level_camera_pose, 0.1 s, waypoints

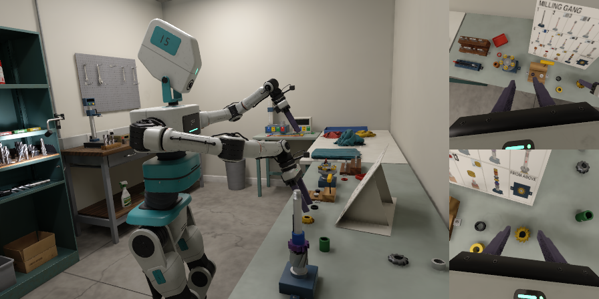R 308 474 1144, 37 91 -17, -42 0 -91, 74. L 358 204 1502, 47 88 -4, -9 0 -100, 48. Base. Camera 1325, -1 19 98, 100 7 0
R577619536537591483458500409074 L589551625547588496491500400048 B500500500

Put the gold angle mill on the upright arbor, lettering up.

L589551625547588496490500400048
